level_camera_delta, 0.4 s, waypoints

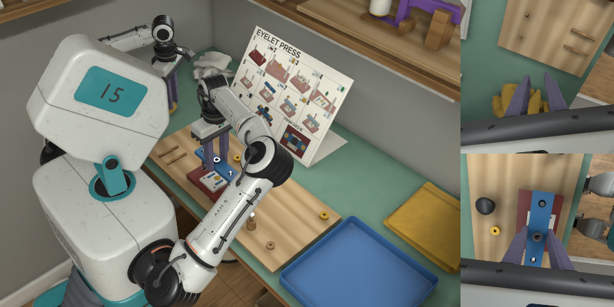R -44 922 931, 0 100 0, -76 0 -65, 38. L -194 905 1194, 0 100 0, -33 0 -94, 28. Base. Camera 1031, 0 69 72, 100 1 0

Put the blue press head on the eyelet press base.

R500509500500500501490 L500500500 B500500500
